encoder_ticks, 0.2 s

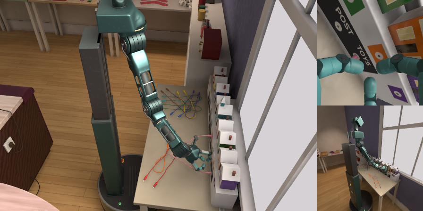R joints 60 24 53 39 -91 -13, 451 -322 139, 76 -11 -64, 22 -89 41, 21, tips 0 -19 136, 16 9 136, -16 9 136. Torso joints 843. Base. Camera 105 -1119 1309, 7 74 -67, 100 -8 2
2727,2320,2647,2492,1012,1896,21,0,-19,136,16,9,136,-16,9,136,843,0,0,2048

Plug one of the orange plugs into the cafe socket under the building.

2726,2307,2678,2409,939,1758,21,0,-19,136,16,9,136,-16,10,137,843,0,0,2048
